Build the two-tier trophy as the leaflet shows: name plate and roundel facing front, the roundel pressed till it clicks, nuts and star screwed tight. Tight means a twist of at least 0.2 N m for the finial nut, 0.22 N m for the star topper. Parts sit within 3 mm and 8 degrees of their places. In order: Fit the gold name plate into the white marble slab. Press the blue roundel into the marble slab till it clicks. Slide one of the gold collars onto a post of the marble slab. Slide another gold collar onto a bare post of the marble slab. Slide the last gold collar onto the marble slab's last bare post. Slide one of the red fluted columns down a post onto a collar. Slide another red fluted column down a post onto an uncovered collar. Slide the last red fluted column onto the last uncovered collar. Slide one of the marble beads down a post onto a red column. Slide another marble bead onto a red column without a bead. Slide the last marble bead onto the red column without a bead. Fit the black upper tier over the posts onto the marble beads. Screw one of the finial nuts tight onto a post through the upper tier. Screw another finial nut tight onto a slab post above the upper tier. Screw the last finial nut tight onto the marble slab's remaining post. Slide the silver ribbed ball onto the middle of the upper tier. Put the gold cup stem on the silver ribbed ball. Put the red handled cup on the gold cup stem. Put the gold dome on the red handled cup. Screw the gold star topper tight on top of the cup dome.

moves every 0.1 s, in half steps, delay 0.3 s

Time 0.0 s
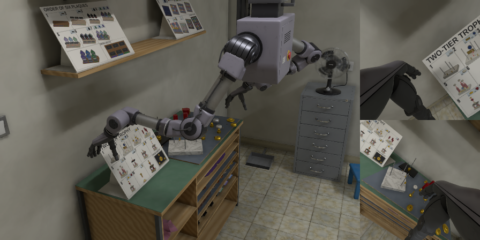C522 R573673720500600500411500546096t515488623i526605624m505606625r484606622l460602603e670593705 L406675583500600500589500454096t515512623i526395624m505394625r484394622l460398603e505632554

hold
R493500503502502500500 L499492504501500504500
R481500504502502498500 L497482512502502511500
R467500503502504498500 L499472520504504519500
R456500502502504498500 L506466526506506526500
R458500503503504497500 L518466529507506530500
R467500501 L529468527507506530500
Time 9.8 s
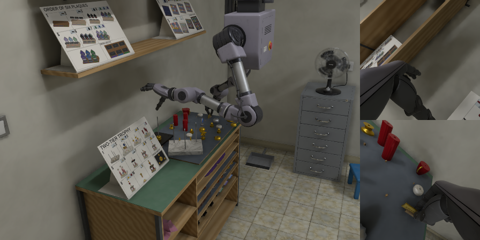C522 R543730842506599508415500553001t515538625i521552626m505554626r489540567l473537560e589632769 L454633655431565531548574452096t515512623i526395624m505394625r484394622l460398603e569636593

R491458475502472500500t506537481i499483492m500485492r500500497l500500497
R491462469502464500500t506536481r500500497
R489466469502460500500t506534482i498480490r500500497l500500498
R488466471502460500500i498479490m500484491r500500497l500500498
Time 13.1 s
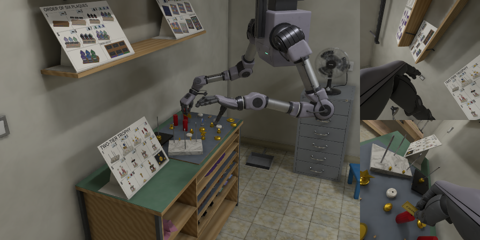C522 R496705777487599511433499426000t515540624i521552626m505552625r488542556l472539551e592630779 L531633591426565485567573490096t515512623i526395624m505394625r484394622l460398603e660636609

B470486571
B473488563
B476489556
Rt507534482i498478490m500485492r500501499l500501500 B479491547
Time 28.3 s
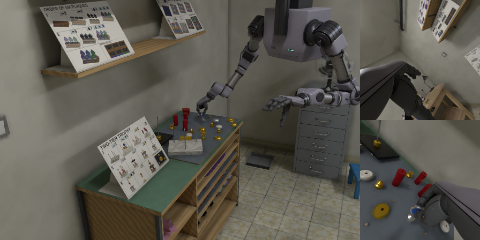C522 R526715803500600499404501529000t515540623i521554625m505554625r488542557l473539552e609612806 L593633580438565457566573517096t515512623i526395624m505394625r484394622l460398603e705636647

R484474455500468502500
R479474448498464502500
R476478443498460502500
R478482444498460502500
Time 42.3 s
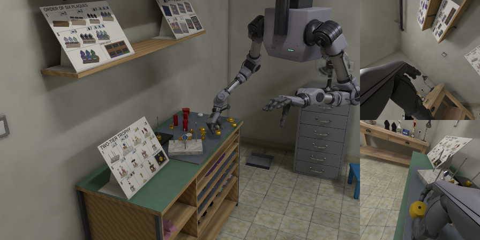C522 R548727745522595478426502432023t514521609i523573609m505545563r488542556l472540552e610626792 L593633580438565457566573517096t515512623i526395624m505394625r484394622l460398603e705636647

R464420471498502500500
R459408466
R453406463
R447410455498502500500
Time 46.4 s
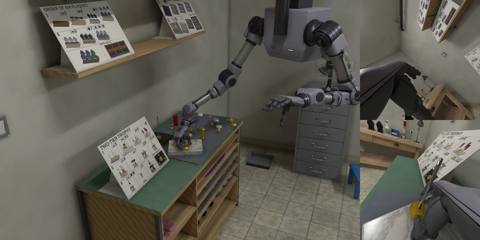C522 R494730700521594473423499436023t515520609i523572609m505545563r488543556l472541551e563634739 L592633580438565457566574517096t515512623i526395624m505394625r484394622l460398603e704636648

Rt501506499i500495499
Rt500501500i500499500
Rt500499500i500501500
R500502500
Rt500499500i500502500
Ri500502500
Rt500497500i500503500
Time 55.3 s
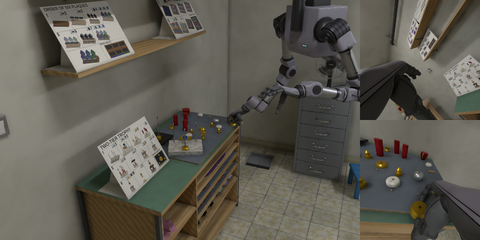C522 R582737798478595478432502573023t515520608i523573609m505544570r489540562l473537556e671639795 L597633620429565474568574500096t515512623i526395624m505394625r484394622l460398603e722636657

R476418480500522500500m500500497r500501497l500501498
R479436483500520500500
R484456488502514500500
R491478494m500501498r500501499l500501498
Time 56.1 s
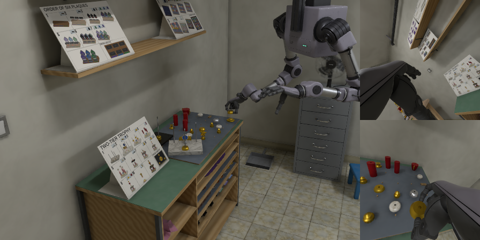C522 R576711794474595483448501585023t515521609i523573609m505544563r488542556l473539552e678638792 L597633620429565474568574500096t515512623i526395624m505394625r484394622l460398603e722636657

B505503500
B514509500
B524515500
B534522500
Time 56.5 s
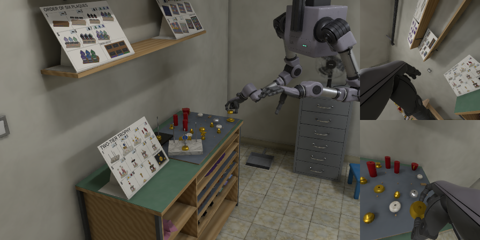C522 R576711794474595482448502585023t515521609i523573609m505545563r488542556l472539551e678638792 L597633620429565474568573500096t515512623i526395624m505394625r484394622l460398603e722636657

B542527500
B548531500
B553534500
B557537500
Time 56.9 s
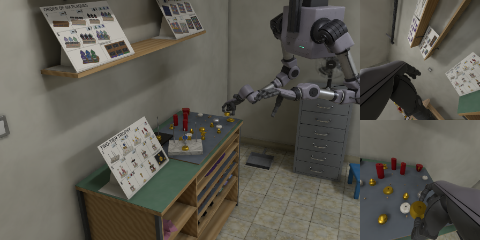C522 R566711782474595482448502585023t515521609i523573609m505545563r488542556l472539551e667638780 L587633608429565474568574500096t515512623i526395624m505394625r484394622l460398603e712636645

B559538501
B559538501
B555535500
R502500502 B551533500
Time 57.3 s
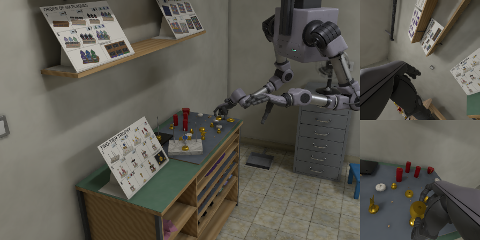C522 R551711764474595482448502585023t515521609i523573609m505545563r488542556l472539551e655638765 L572633590429565474568574500096t515512623i526395624m505394625r484394622l460398603e699636630

B546530500
B539525500
B531520500
B521514500
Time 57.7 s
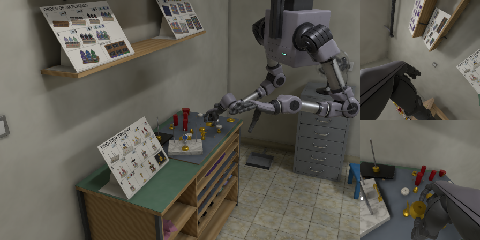C522 R533711742474595482448502585023t515521609i523573609m505545563r488542556l472539551e637638743 L554633569429565474568574500096t515512623i526395624m505394625r484394622l460398603e681636608

B511507500
hold
hold
hold
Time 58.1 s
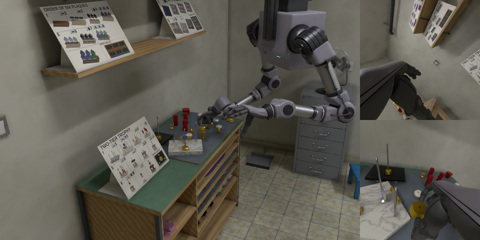C522 R524712731474595482448502585023t515521609i523573609m505545563r488542556l472539551e626638730 L545633558429565474568573500096t515512623i526395624m505394625r484394622l460398603e671636595

hold
hold
hold
R500496500
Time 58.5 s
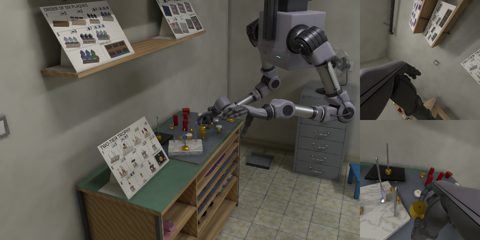C522 R524712732474595482448502585023t515521609i523573609m505545563r488542556l472539551e626638730 L545633558429565474568573500096t515512623i526395624m505394625r484394622l460398603e671636595

R495480495502508500500
R490458491502516500500
R483434484503526503500
R476418480505534503500
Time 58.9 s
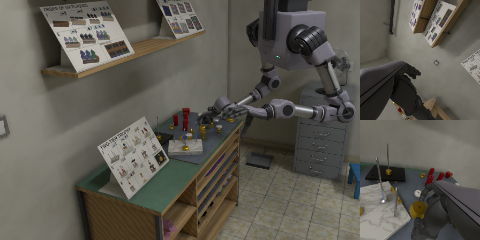C522 R524710732474595483450501586023t515521609i523573609m505545563r488542556l472539551e626638730 L545633558429565474568573500096t515512623i526395624m505394625r484394622l460398603e671636595

R462428469507538504500
R452452460506536501500
R457484465504526501500
R470504477504516501500
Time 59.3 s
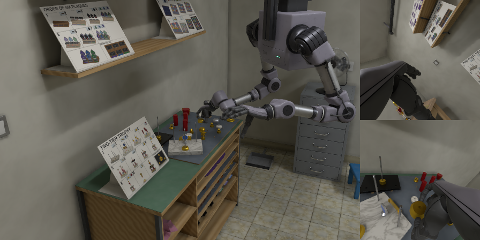C522 R519695728469595492469498595023t515521609i523573609m505545563r488542556l472539551e622641720 L545633558429565474568574500096t515512623i526395624m505394625r484394622l460398603e671636595

R488510491t503510497r500501500l500501500
hold
hold
R500500500
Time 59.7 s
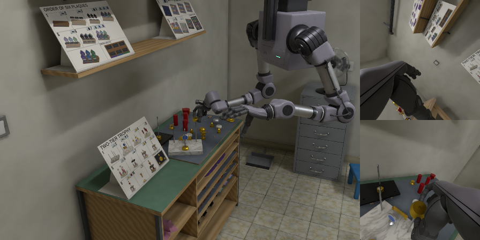C522 R513694723468595499482495598023t515521609i523573609m505545563r488542556l472539551e614644711 L545633558429565474568574500096t515512623i526395624m505394625r484394622l460398603e670636595

R500502500
R500510498502500500500
R502518498
R502520498
R502518500
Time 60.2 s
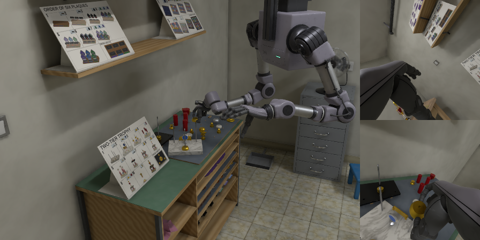C522 R512695723468595499482495598023t516521609i523573610m505545563r488543556l472540551e613644710 L545633558429565474568574500096t515512623i526395624m505394625r484394622l460398603e671636595

R500512500
hold
R500500500
hold
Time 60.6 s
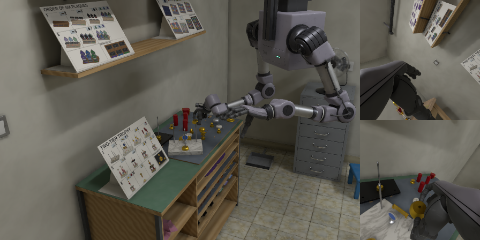C522 R513698723467595500482494598023t516521608i523573610m505545563r488543556l472540551e613644710 L545633558429565474568573500096t515512623i526395624m505394625r484394622l460398603e671636595

hold
hold
R500518500
R500538500
R500562500
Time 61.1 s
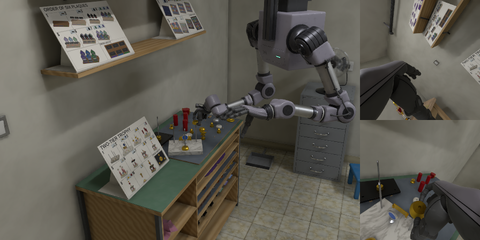C522 R513699723467595500482494598023t516521608i523573610m505545563r488543556l472540551e613644710 L545633558429565474568574500096t515512623i526395624m505394625r484394622l460398603e671636595

R500578500
R500588500
R500590500
R500582502
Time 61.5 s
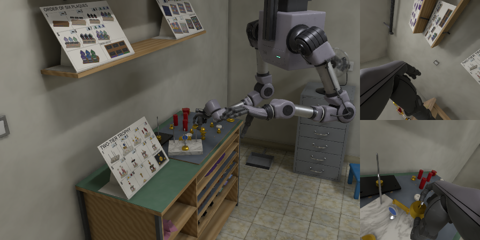C522 R513708722467595500482494598023t516521608i523573609m505545563r488543556l472540551e611644710 L545633558429565474568573500096t515512623i526395624m505394625r484394622l460398603e671636595

R500568500
R500546500
R500528500500500500500
R500512500
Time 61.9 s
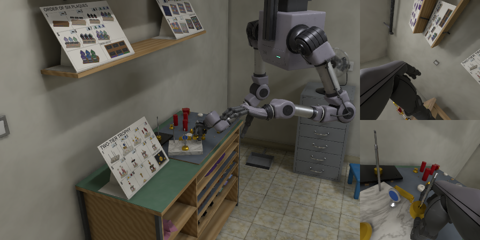C522 R513726723467595500482494598023t516520608i523573609m505545563r488543556l472540551e605645709 L545633558429565474568573500096t515512623i526395624m505394625r484394622l460398603e670636595

hold
hold
Rt501508499i499492498
Rt500503499i500497499
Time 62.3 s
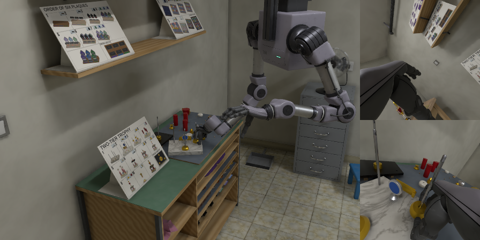C522 R513731722467594500482494598023t516520608i523573609m505545563r488543556l472540551e601645709 L545633558429565474568573500096t515512623i526395624m505394625r484394622l460398603e670636595

Rt500499500i500501500
hold
R502502500t500499500i500501500
Rt500498500i500501500
Rt500497501i500502500
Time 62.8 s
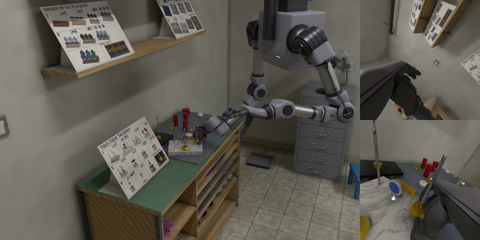C522 R513731723467594500482494598025t516520608i523574610m505545563r488543556l472540551e601645709 L545633558429565474568573500096t515512623i526395624m505394625r484394622l460398603e671636595

Rt500497501i500502500
Rt500497501
Rt500497501
R500498498
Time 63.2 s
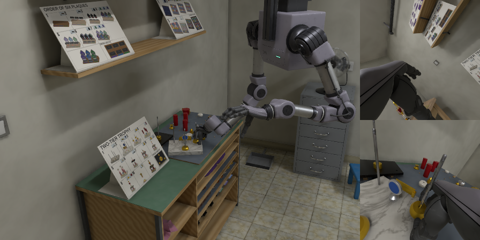C522 R513731723467595500482494598027t516518608i524576610m505545563r488543556l472540551e601645709 L545633558429565474568574500096t515512623i526395624m505394625r484394622l460398603e671636595

R500482498t499497501
R500462500t499498500
R498432500t499500500m500499505r500498504l500499503
R500410500t500501500m500499506r500499505l500499504
R498398500m500500507r500499505l500499504
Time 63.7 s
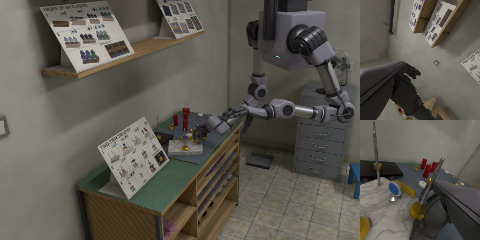C522 R513728723467595500482494598030t516515609i524576610m505545563r488543556l472540551e602645709 L545633558429565474568573500096t515512623i526395624m505394625r484394622l460398603e671636595

R499392504t500499501i500501501m500500506r500499505l500499505
R503396515m500500505r500499504
R506404534500502500500r500499504l500499504
R513440567500504500500i500501500m500500502
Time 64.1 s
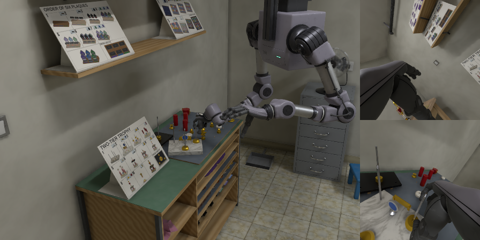C522 R513710723467595500482494598030t515516609i524576610m505544569r488542561l473539555e610645710 L545633558429565474568574500096t515512623i526395624m505394625r484394622l460398603e671636595

R518476592498506500500
R521514603496506499500
R522536601496506499500
R521554595496506499500
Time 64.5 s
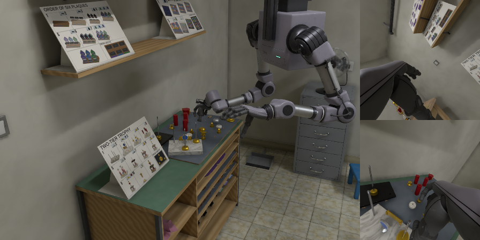C522 R515694732467594500484495599031t515515609i524578611m505544574r489541565l473538559e615643717 L545633558429565474568574500096t515512623i526395624m505394625r484394622l460398603e671636595

R519562586498506500500
R519566588498506500500
R519566586498506500500
R519566586496506499500
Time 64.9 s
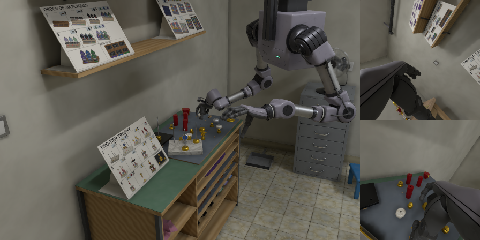C522 R519704754468595498489498599031t515515609i524578611m505544574r489541566l473538560e616637741 L545633558429565474568573500096t515512623i526395624m505394625r484394622l460398603e671636595

R520566585496506499500
R517562580496506499500
R516558571
R510546545
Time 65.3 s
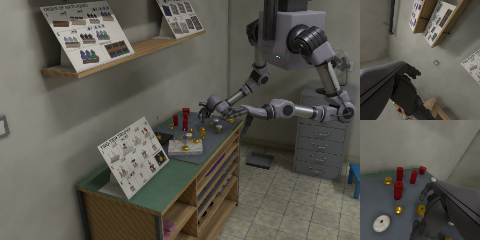C522 R522716770468595497492500600031t515515609i524578611m505544574r489541566l473538560e613634747 L545633558429565474568573500096t515512623i526395624m505394625r484394622l460398603e671636595

R507538524500502498500
R501520504
hold
hold
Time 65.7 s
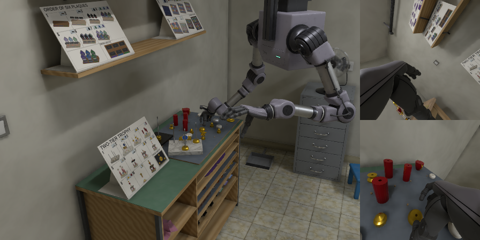C522 R525727783468595497494502600031t515515609i524578611m505544574r489541566l473538560e608634750 L545633558429565474568573500096t515512623i526395624m505394625r484394622l460398603e671636595

hold
hold
R500514498
R500526498
R500534498
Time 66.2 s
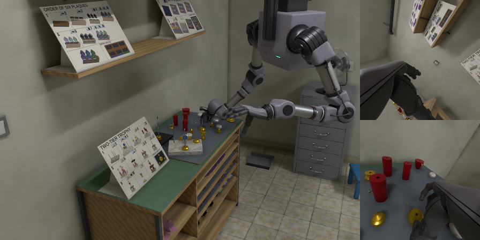C522 R525729783469595497495502600031t515515609i524578611m505544574r489541566l473538560e606635748 L545633558429565474568574500096t515512623i526395624m505394625r484394622l460398603e671636595

R500534500
R502530500
R502520498
R500510500
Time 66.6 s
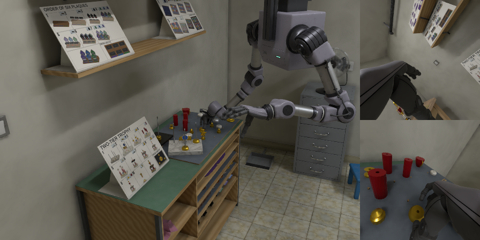C522 R525734783469595497495502600031t515515609i524578611m505544574r489541566l473538560e602637744 L545633558429565474568573500096t515512623i526395624m505394625r484394622l460398603e671636595

hold
hold
Rt500502499i500498499
Rt500505499i499495499
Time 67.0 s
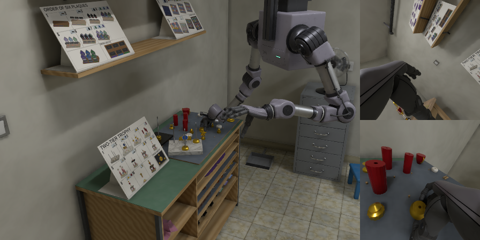C522 R525738783469595497495502600031t515515609i524578611m505544574r489541566l473538560e600638743 L545633558429565474568574500096t515512623i526395624m505394625r484394622l460398603e671636595

hold
Rt500504500i500495500
Ri500499500
Rt501504499i500496498m500500499r500500499l500500499
Rt501508498i500493497m500500497r500500497l500500497
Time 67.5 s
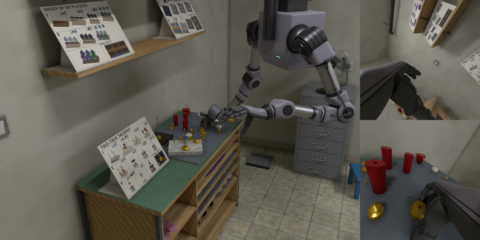C522 R525738783469595497495502600026t515518608i523574610m505544574r489541566l473538560e600638743 L545633558429565474568573500096t515512623i526395624m505394625r484394622l460398603e671636595

Rt501510497i499490496
Rm500500497r500500497
R500488500t501510498i499490497m500500497r500500497l500500498
R500476500m500500497l500500498
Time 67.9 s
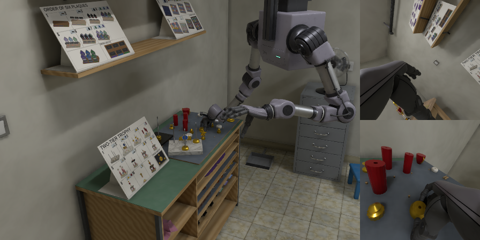C522 R525738783469595497495502600023t515520608i523573609m505544572r489541563l473538557e600638743 L545633558429565474568573500096t515512623i526395624m505394625r484394622l460398603e671636595

R502462502m500500497r500500497l500500498
R500458502m500500497l500500498
R500462500m500500497r500501497l500501498
R500474500
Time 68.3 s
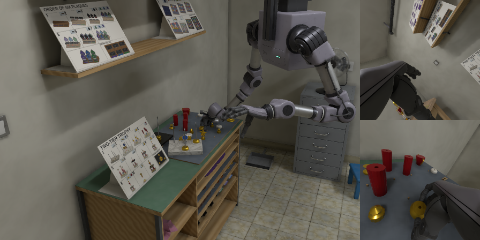C522 R525735783469595497495502600023t515520608i523573609m505544569r489541560l473538555e602637744 L545633558429565474568573500096t515512623i526395624m505394625r484394622l460398603e671636595

R500486500m500500497r500501498l500501498
hold
hold
Rm500501499r500501499l500501499
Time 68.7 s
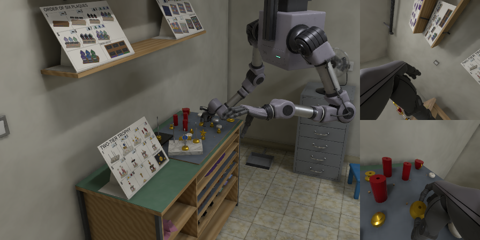C522 R525728783469595497495502600023t515521609i523573609m505544565r488542557l473539553e607634749 L545633558429565474568573500096t515512623i526395624m505394625r484394622l460398603e671636595

R497498497500498500500
R489492485500490502500
R478484472500480502500
R468476462500470500500
R459470454500464500500
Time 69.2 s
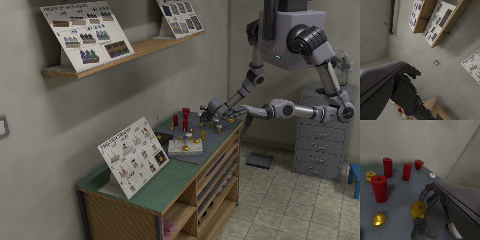C522 R525727782469595497494502600023t515521609i523573609m505545563r488543556l472540551e607634749 L545633558429565474568573500096t515512623i526395624m505394625r484394622l460398603e671636595

R454468448500462502500
R456470449500462502500
R456470449500460502500
R456468451500460502500
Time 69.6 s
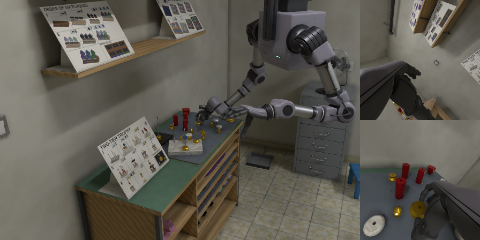C522 R518722774470595490473502596023t515521609i523573609m505545563r488543556l472540551e609634750 L545633558429565474568574500096t515512623i526395624m505394625r484394622l460398603e671636595

R456468451500462502500
R454468448500462502500
R456470449500462500500
R456470449500462500500
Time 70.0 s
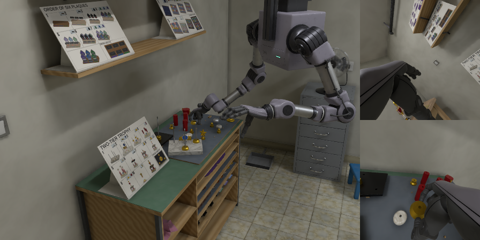C522 R508715761474595481444501583023t515521609i523573609m505545563r488543556l472540551e608633751 L545633558429565474568573500096t515512623i526395624m505394625r484394622l460398603e671636595

R454468448500460502500
R454468448498460502500
R456468449498462500500
R456470451500462500500
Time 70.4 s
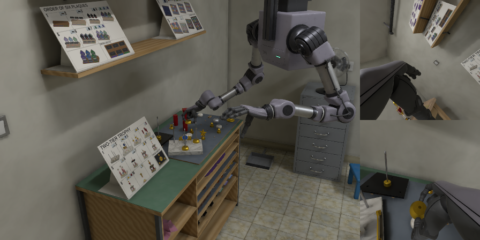C522 R500710752478595476426501568023t515521609i523573609m505545563r488543556l472540551e606634751 L545633558429565474568574500096t515512623i526395624m505394625r484394622l460398603e671636595

R454468448500460502500
R456468451500462502500
R456468451500462500500
R455468447500460500500
